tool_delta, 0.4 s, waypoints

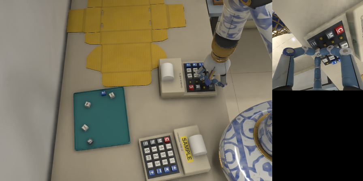R 244 924 543, 0 100 0, -53 0 85, 16, tips 0 -16 133, 14 7 132, -15 9 133. Base. Camera 974, -4 88 48, 100 4 0

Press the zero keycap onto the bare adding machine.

R500499503500500499485t500504498i495498497m506496496 B500500500
